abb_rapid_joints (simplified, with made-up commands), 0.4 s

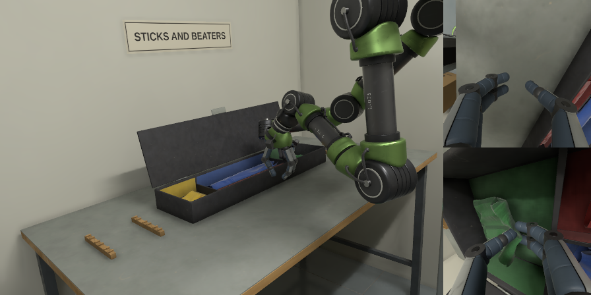R joints -12 37 43 -66 -96 -75, 662 -262 839, 4 -47 -88, 0 88 -47, 0, tips 0 -8 143, 12 5 145, -12 4 145. L joints -17 -14 137 -18 -86 -155, 392 161 932, 0 0 -100, 98 21 0, 26, tips 0 22 146, 12 -21 147, -12 -21 147. Torso joints 636. Base. Camera -292 1021 1295, 72 -65 -24, -68 -73 -8
T_ROB_R: MoveAbsJ [-12.4,36.7,43.4,-66.4,-95.7,-74.8], v10, fine, tool0;
T_ROB_R: g_MoveTo 0.0;
T_ROB_R: Set_thumb [0.0,-8.3,142.6];
T_ROB_R: Set_index [11.5,4.9,144.9];
T_ROB_R: Set_middle [-11.5,4.1,144.9];
T_ROB_L: MoveAbsJ [-17.3,-14.5,136.8,-18.5,-86.3,-155.3], v10, fine, tool0;
T_ROB_L: g_MoveTo 26.3;
T_ROB_L: Set_thumb [0.0,22.2,145.6];
T_ROB_L: Set_index [11.5,-21.0,146.7];
T_ROB_L: Set_middle [-11.5,-21.3,146.7];
Set_torso [636.2];
Set_base [0.0,0.0,0.0];

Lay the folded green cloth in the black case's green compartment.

T_ROB_R: MoveAbsJ [-12.2,36.4,44.9,-64.5,-95.6,-76.0], v20, fine, tool0;
T_ROB_R: Set_thumb [0.0,13.8,129.2];
T_ROB_R: Set_index [11.5,-13.8,134.7];
T_ROB_R: Set_middle [-11.5,-14.7,134.1];
T_ROB_L: Set_thumb [0.0,22.0,145.5];
T_ROB_L: Set_index [11.5,-21.1,147.1];
T_ROB_L: Set_middle [-11.5,-21.3,146.8];
Set_base [0.0,0.1,0.0];
